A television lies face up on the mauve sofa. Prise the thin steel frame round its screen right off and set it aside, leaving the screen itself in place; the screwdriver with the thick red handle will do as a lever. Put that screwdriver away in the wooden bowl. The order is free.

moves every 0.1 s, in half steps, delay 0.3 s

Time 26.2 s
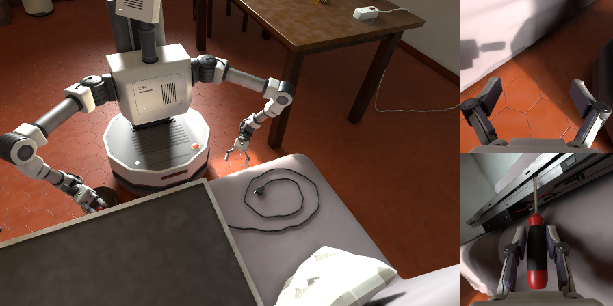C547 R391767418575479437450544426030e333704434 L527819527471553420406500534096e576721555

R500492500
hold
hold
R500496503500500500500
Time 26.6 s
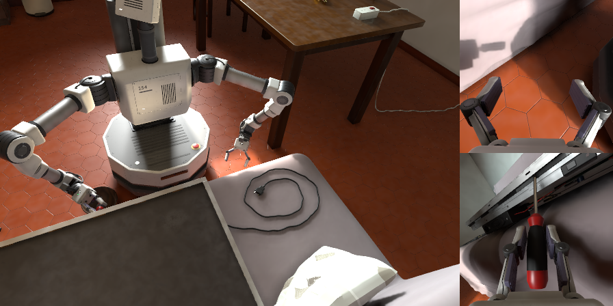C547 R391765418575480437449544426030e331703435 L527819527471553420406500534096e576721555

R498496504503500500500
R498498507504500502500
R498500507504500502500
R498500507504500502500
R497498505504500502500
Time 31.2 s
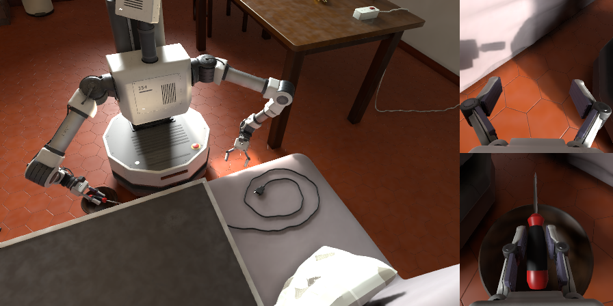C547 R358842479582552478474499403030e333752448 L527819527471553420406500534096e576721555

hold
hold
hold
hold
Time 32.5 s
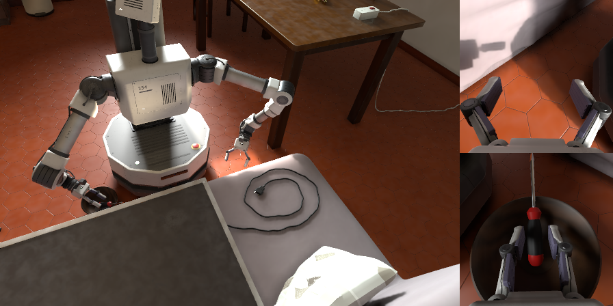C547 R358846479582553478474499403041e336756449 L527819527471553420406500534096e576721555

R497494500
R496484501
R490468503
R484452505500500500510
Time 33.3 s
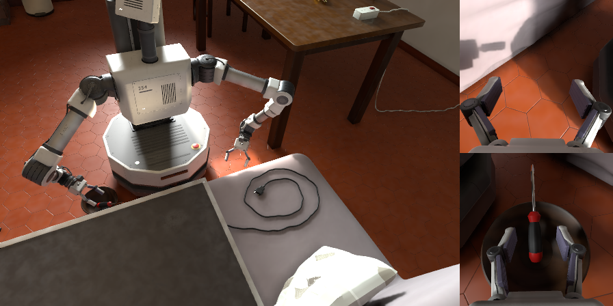C547 R355839479582553477474499404061e330750448 L527819527471553420406500534096e576721555

R481422505
R487444506
R492472503e399440649
R497490502e448478589
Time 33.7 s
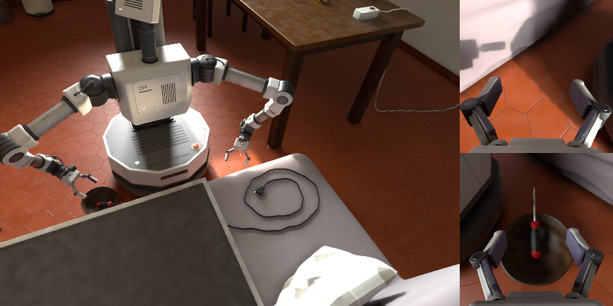C547 R351822481582553478474499403087e308727454 L527819527471553420406500534096e576721555

R498498501500500500500e487496526
Re498500501
R500498500
hold
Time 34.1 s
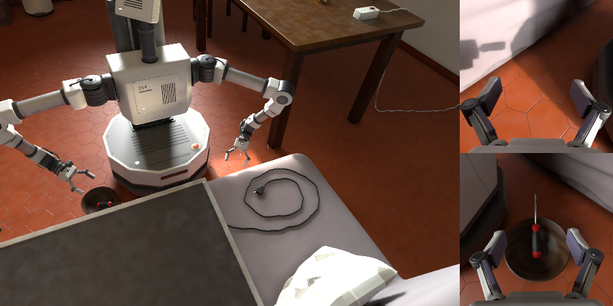C547 R350817481582553478474500403086e288713479 L527819527471553420406500534096e576721555

R500496500 L500494500
R500488500e500490500 L500488500e501488502
R500478500e500480500 L500480500e500480500
R500470500e500470500 L500472500e499474498
R500462500e500464500 L501464502e499466498
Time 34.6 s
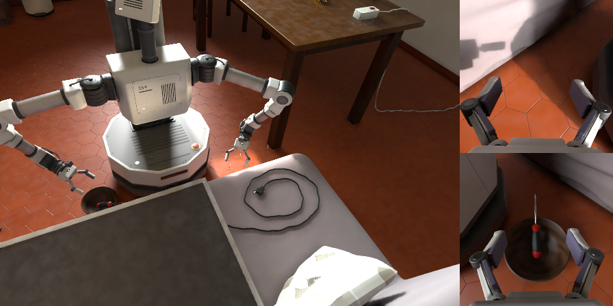C547 R350816481582553478474500403086e288713479 L527819527471553420406500534096e576721555

R500456500e500458500 L501456502e500458500
R500448500e498454501 L500450500e501452504
R498442501e500452503 L500444500e503444510
R498438501e498452501 L500442500e504442515
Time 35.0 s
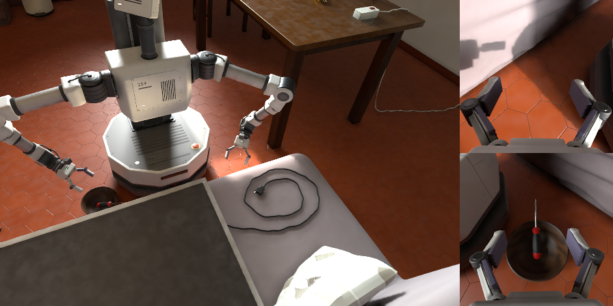C547 R350810481582553478474500403086e288705480 L527812527471553420406500534096e576713555

R499442498e500452500 L500444500e503446510
R499444498e500452500 L498448501e501450504
R499446498e500452500 L498452501e499454498
R498442501e500452500 L500450500e501452502
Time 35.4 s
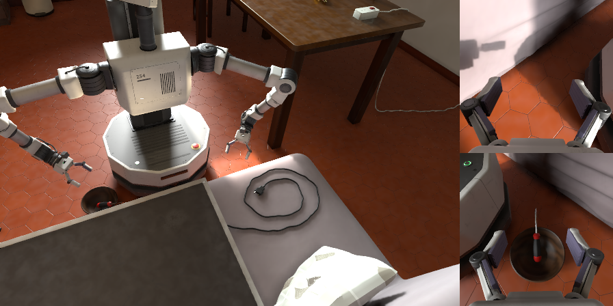C547 R350801481583551477474499404086e287698480 L527803527471553420406500534096e577704557

R500444500e500452500 L500450500e501452502
R499444498e502452499 L500450500e501452502
R499444498e502452499 L500452500e500452500
R497444500e500452500 L500452500e500452500
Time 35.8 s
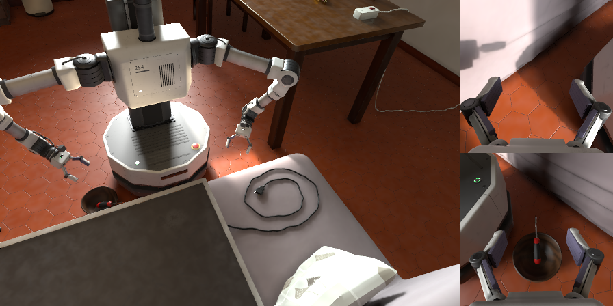C547 R350791481583551477474499404086e287688480 L527792527471553420406500534096e577694557

R498444501e500452500 L500450500e501452502
R499444498e500452500 L498448501e501450504
R499446498e500452500 L498452501e499454498
R499446498e500452500 L500454500e500454497
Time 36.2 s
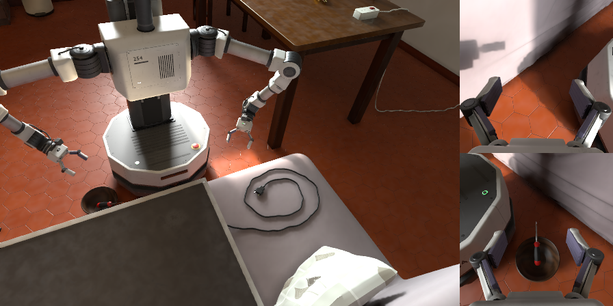C547 R350780481583551477474499404086e287678480 L527782527471553420406500534096e577684557

R498446501e500452500 L500452500e499454498
R498444501e500452500 L500450500e501452502
R498446501e500452500 L500450500e501452502
R500444500e500452500 L501448502e501450504
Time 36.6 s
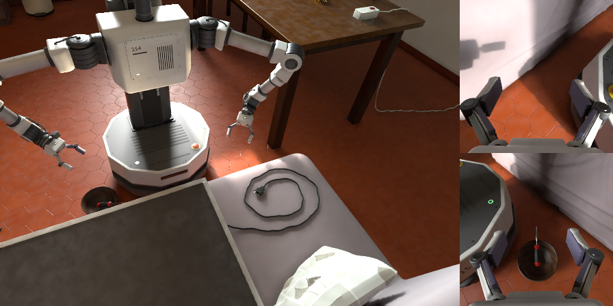C547 R350771481583551477474499404086e287668480 L527772527471553420406500534096e577674557

R499444498e500452500 L500448500e501450504
R499442498e500452500 L498450501e500450503
R497446500e502452499 L498452501e500454497
R498446501e502452499 L501452502e499454498
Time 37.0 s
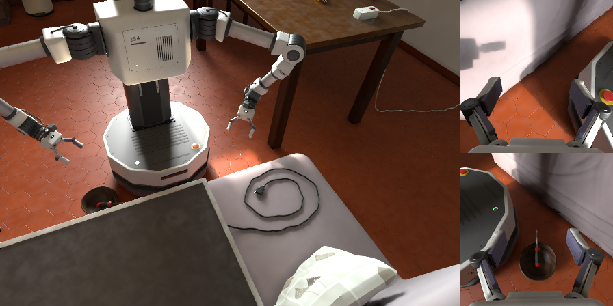C547 R350761481583551477474499404086e287658480 L527762527471553420406500534096e577664557

R498444501e500452500 L500450500e500452500
R500444500e500454500 L500450500e501452502
R500444500e500452500 L500448500e501450502
R500444500e500452500 L501450502e501452502
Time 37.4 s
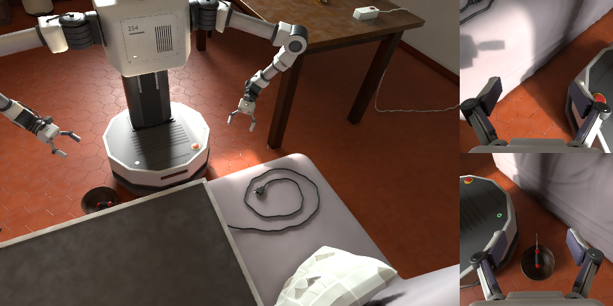C547 R350751481583551477474499404086e287648480 L527752527471553420406500534096e577654557

R500446500e500452500 L498452501e500454497
R497452500e502452499 L498460501e496462488
R497462500e502456496 L500466500e494468482
R500472500e502468496 L500474500e497476490
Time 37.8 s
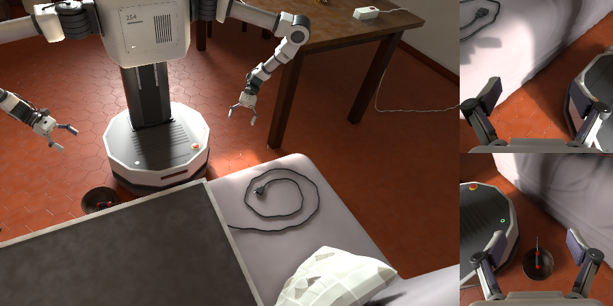C547 R350741481583551477474499404086e287638480 L527742527471553420406500534096e577644557

R501482502e502482499 L501482502e499484498
R501490502e500492500 L500490503e501490502
hold
hold
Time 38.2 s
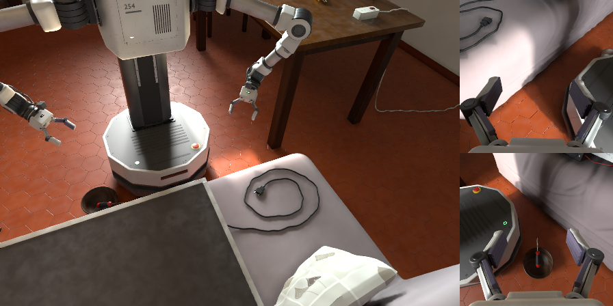C547 R350733481582553478474500403086e288629479 L527735527471553420406500534096e576638555

R508502491496492501488e496500508 L505498491496504495494
R517504476488482504460e493500513 L512498480494510489471
R527508450480468511460e502500496 L524500466489520480500
R533508435473456514468e514496469 L531500455484526474470
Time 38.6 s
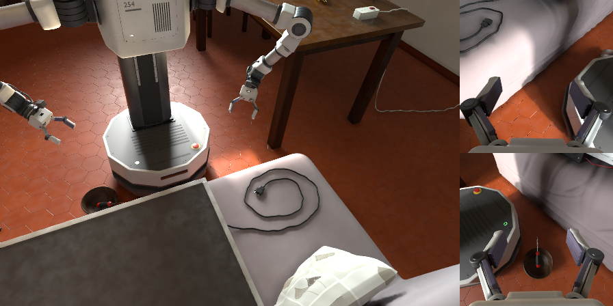C547 R350732481582553478474500403086e288628479 L527734527471553420406500534096e576637555

R531508427469452519500e517494466 L535498447482528471500
R527506428468454521500e508496484 L533496445482526471500
R517504425464456526500e513488474 L535492444481528469500
R512504422461454534500e530476445 L535488441481530467500
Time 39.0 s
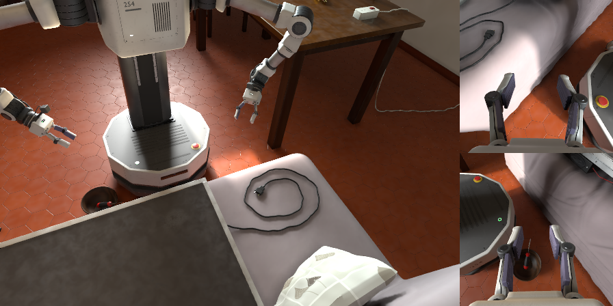C547 R355733472583555488495487401040e288628478 L531735521468551420412514545056e576634551

R506506424459456538500e541466432 L536484436480530465500
R502506429460458540500e540466438 L535482431479530463500
R498506443461460538500 L533476433479532463500
R495504453463460540500 L534470430479530463500
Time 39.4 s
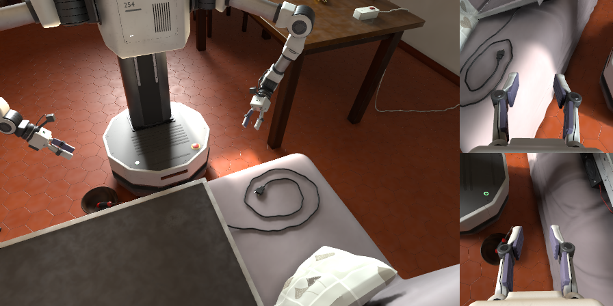C547 R359735457573568499531466411040e292625470 L538733509462549421428538558052e575631545

R494504464464464539500 L530470435479528468500
R494502474467466536500 L525470442481524469500
R494500482471468534500 L520470448483522472500
R493500485469464535500 L520466445482524471500
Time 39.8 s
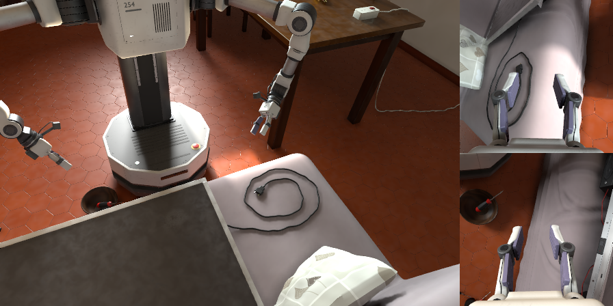C547 R359736444553585497564458436040e300619459 L545729495458548423454562564052e573625538

R494498487464458539500 L523458436480528465500
R497498490463452540500 L523452433479528463500
R498498491461450538500 L521446433477528462500
R501498492462450535500 L519444437479528463500
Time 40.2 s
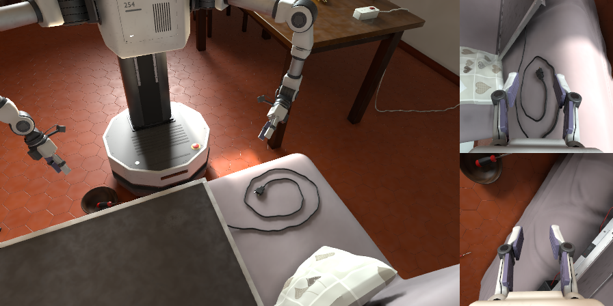C547 R358737439533594487586465464040e308615451 L550723483454548425480577561052e571620533

R503496490461448534500 L517440438479528463500
R506498485459448535500 L516436439479528463500
R508498481458448531500 L512434442477528462500
R512502473457448529500 L511430443477528462500
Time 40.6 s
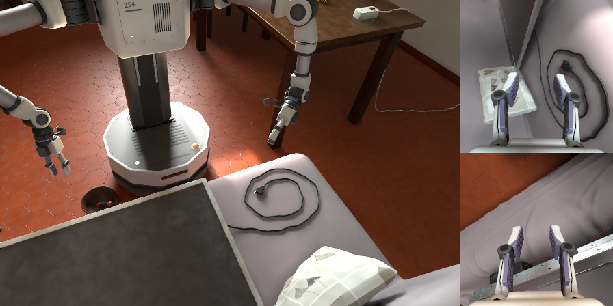C547 R358737437515594470599485503040e320614441 L555713470452549427513586550052e568611528

R509504467456448528500 L508428445479528463500
R509506457454448526500 L506424449480528462500
R509506450454448526500 L503422452479528461500
R509508444453450525500 L501420456479528461500
